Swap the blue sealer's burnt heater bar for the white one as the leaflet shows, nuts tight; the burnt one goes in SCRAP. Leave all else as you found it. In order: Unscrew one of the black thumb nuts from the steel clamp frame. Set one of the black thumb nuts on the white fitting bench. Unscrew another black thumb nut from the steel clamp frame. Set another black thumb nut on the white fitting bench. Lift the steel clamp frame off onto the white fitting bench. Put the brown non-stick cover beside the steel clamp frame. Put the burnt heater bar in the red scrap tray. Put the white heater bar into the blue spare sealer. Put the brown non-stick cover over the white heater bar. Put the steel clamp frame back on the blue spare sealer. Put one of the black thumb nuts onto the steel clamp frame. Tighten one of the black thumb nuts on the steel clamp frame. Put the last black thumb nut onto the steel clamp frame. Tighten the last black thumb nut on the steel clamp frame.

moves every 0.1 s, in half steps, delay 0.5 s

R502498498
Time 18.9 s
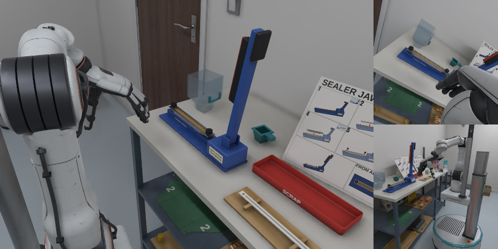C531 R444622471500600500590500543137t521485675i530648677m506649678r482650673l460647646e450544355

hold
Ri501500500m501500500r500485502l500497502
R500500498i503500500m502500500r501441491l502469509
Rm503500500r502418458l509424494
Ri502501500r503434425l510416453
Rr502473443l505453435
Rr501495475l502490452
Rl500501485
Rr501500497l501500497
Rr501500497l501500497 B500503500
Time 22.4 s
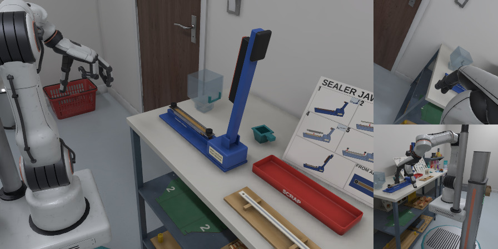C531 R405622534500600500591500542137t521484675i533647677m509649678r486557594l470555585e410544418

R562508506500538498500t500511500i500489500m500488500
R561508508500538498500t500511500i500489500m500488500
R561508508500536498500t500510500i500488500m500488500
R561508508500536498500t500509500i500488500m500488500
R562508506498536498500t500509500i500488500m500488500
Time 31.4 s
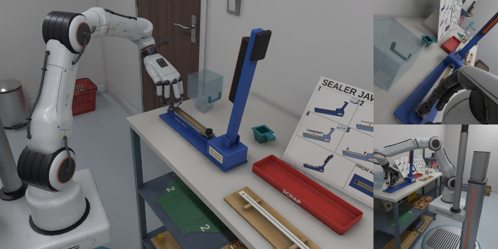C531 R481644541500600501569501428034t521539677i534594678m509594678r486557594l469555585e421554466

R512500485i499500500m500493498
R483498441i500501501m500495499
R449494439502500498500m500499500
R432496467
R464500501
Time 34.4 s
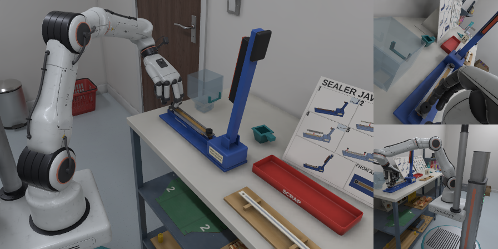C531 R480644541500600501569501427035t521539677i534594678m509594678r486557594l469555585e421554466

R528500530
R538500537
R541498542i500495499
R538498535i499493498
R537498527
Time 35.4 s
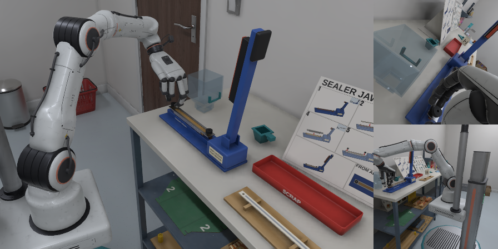C531 R487644549500600499568499427038t521539677i534595678m509601679r486557594l469555585e426560476

R507500525m500501500
R536500537
R541500540
R540500537i500493498
R537498527m500495499
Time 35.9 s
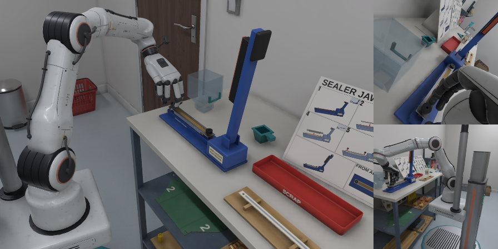C531 R481644542500600501569500427035t521539677i533594678m509594678r486557594l469555585e421554467

R512500483i501500500m500493498
R481498441i500501500
R447494441m501500500
R432496467m500501500
R466498502
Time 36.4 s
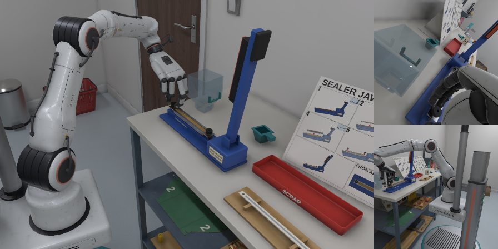C531 R488644550500600499568500427038t521539677i533594678m509600679r486557594l469555585e426560476

R509498525
R536500537
R541500542
R540500537i500493499
R537498527
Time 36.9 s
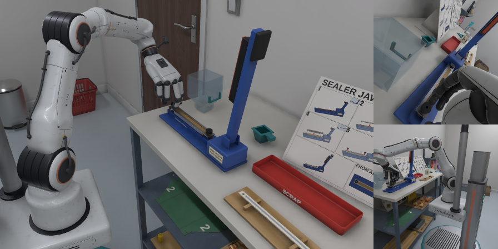C531 R481644541500600501569500427034t521539677i533594678m509594678r486557594l469555585e421554467

R512500485i500500501m501493499
R483498443
R449494441i500501500m500499500
R432496467m500501500
R464498501
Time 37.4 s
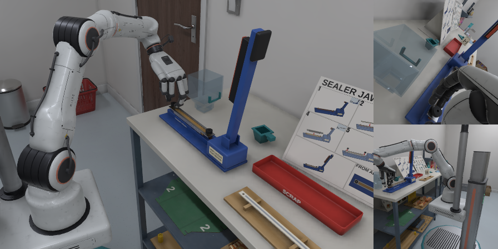C531 R488644549500600499568500427038t521539677i533594678m509600679r486557594l469555585e425560475

R509498527m500501500
R538500537
R543500542
R540500537i500493499
R537498527m500496499
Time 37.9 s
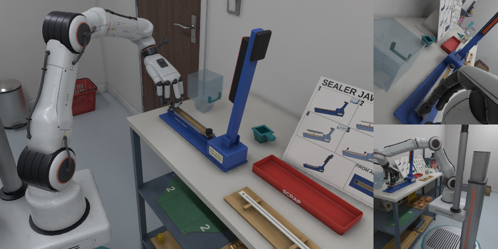C531 R481644541500600501569501427034t521539677i534594678m509594678r486557594l469555585e421554466

R512500483i500499500m500493499
R481498443i500501500
R449494443m500499500
R433496469m500501500
R464500501
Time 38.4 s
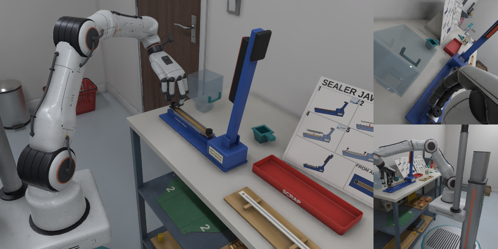C531 R488644549500600499568500427038t521539677i534594678m509600679r486557594l469555585e426560475

R509500525
R536500537
R543500542
R541500540i500493499
R537498529
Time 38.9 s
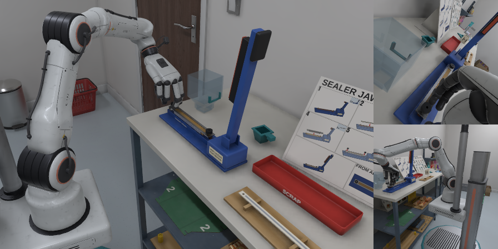C531 R481644541500600501569501427034t521539677i534594678m509594678r486557594l469555585e421554467

R512500485i500499500m500493498
R489498442i500501500
R486494450m500499500
R494496481m500501500
hold
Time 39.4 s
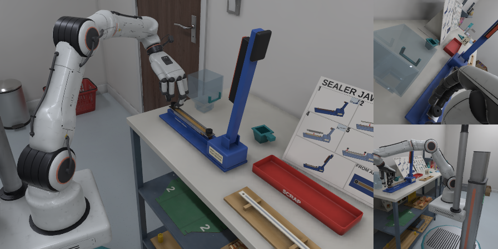C531 R488644549500600499568500427038t521539677i534595678m509600680r486557594l469555585e425560475

hold
hold
hold
hold
R500498498
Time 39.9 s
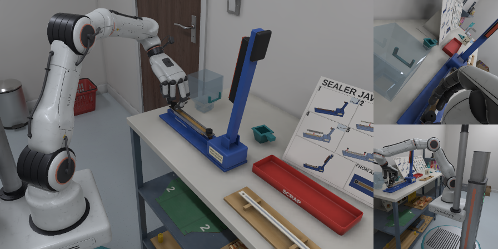C531 R488644543500600501569500427035t521538677i534594678m509594678r486557594l469555585e424556469

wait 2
R463498489
R436498484
R462498501
R509498523
R536500535
R541500540i500495499
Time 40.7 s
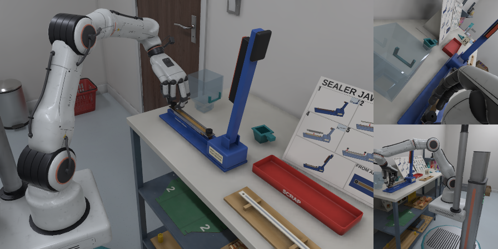C531 R488644543500600500569500427035t521538677i534594678m509595678r486557594l469555585e424556470

R540500537i500493499
R537498527i500497500
R512498483i500500501m500493499
R481496441i500501500
R449494439m500499500
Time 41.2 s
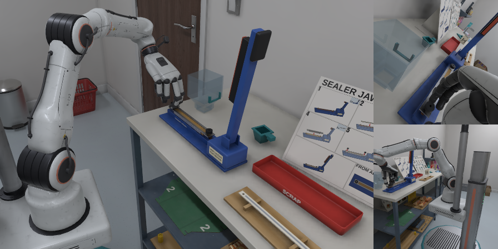C531 R484644546500600500568500427038t521539677i534600679m509595678r486557594l469555585e423557471

R432498465m500501500
R466498502
R509498525
R536500537
R541500542
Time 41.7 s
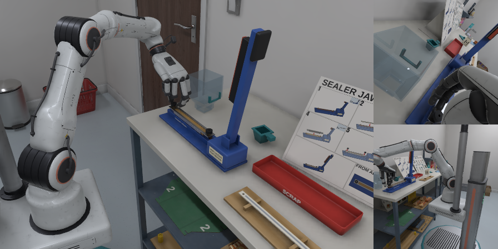C531 R488644546499600500569500427034t521539677i534594678m509594678r486557594l469555585e425558472

R542500538i500493499
R537498527
R512498483i499500500m500493498
R483498441i500501500
R449494441m500499500
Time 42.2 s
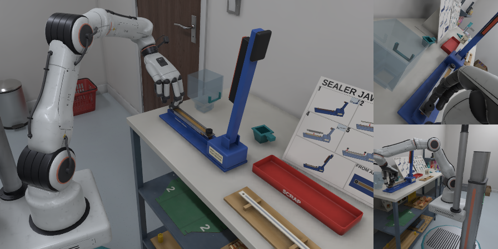C531 R483644546500600500568500427038t521539677i534600679m509595678r486557594l469555585e423557471

R432496467m500501500
R464498501
R509500525
R536500537
R541500542
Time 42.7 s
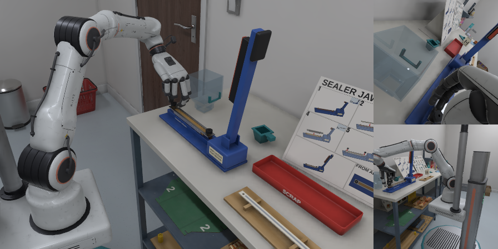C531 R488644545499600500569500427034t521539677i533594678m509594678r486557594l469555585e425557472

R542500538i499493499
R537498527m501495499
R507500489i499500500m500493499
R480498451i500501500
R478494455m500499500
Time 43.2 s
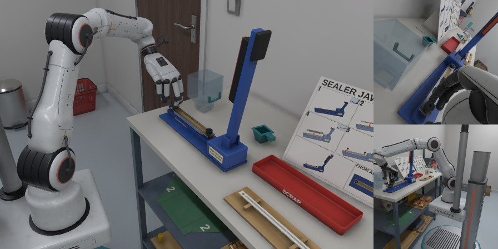C531 R483644545500600500568500427038t521539677i534600679m509595678r486557594l469555585e423557471

Rm500501500
hold
hold
R500500498t500504500i500498500m500497500
R498502498t500509500i500492500m500491500
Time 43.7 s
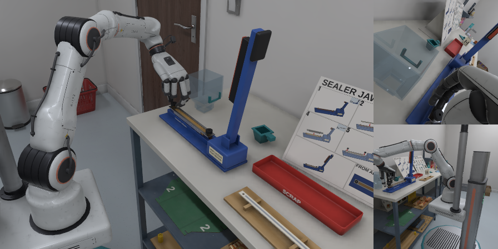C531 R488644546500600500569500427034t521539677i533594678m509594678r486557594l469555585e425558472

Rt500502500i500499500m500499500
R500498498500498500500t501506498i500497499m500497498r500500499l501500499
R500498498500482500500t500502500i500497500m500497500r501500500l501500500
R498498498500464500500t500503500r500500501
R499496496500446498500t500497501i500496501m500496501r500500501
